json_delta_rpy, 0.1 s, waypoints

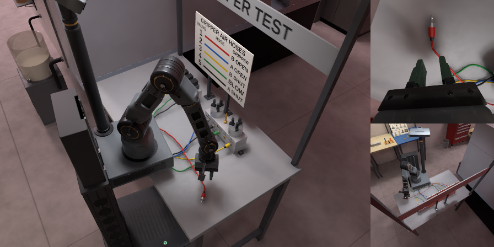R 281 -218 83, -7 -15 -99, -89 46 -1, 32. Base. Camera -84 -848 1227, 26 61 -75, 92 -40 0

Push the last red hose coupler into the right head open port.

{"arm": {"position": {"x": -11.5, "y": -21.5, "z": -6.8}, "rotation": {"roll": -0.5, "pitch": 0.2, "yaw": -3.4}}}
